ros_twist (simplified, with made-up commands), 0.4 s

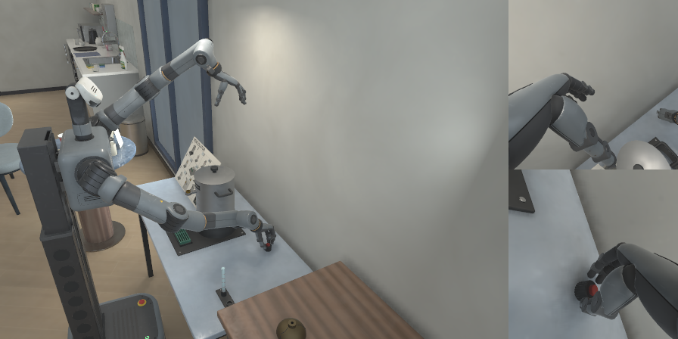R 746 -213 32, 20 -27 -94, 81 59 0, 36, tips 17 21 123, 26 73 125, 6 73 125, -13 40 66. L 632 -24 679, 0 0 -100, -100 0 0, 96, tips 17 13 122, 29 -106 123, 6 -107 125, -18 -107 121. Base. Camera 174 -1391 1115, 34 82 -46, 93 -38 2

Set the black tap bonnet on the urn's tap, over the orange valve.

right_twist: {linear: {x: 0.005, y: -0.008, z: -0.023}, angular: {x: 0.00, y: 0.00, z: 0.00}}
right_gripper: {position: 0.025}
right_thumb: {thumb_x: 0.000, thumb_y: 0.005, thumb_z: 0.000}
right_index: {index_x: -0.002, index_y: -0.014, index_z: 0.000}
right_middle: {middle_x: 0.000, middle_y: -0.016, middle_z: 0.000}
right_ring: {ring_x: 0.000, ring_y: 0.000, ring_z: 0.000}
left_twist: {linear: {x: 0.000, y: 0.000, z: 0.000}, angular: {x: 0.00, y: 0.00, z: 0.00}}
left_gripper: {position: 0.096}
left_thumb: {thumb_x: 0.000, thumb_y: 0.000, thumb_z: 0.000}
left_index: {index_x: 0.000, index_y: 0.000, index_z: 0.000}
left_middle: {middle_x: 0.000, middle_y: 0.000, middle_z: 0.000}
left_ring: {ring_x: 0.000, ring_y: 0.000, ring_z: 0.000}
cmd_vel: {linear: {x: 0.000, y: 0.000}, angular: {z: 0.000}}
